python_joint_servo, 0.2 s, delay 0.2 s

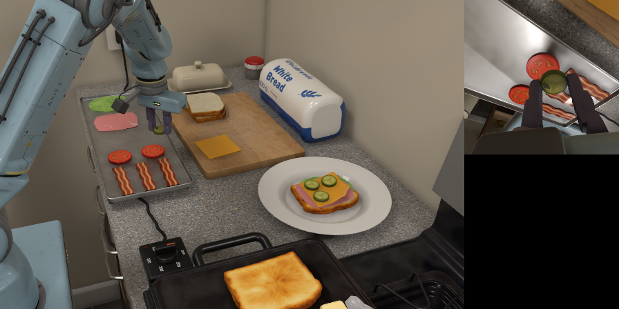R joints -8 31 44 109 -43 59 5, 415 302 84, 0 1 -100, 71 -70 -1, 28. Torso joints 525. Base. Camera 226 -695 626, 30 80 -52, 94 -35 1
arm.servo_j([-0.133, 0.546, 0.775, 1.907, -0.757, 1.025, 0.086])
arm.gripper.move(0.028)
torso.move(0.525)
base.move(0.000, 0.000, 0.000)

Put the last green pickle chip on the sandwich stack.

arm.servo_j([0.042, 0.579, 0.756, 1.827, -0.779, 1.075, -0.138])
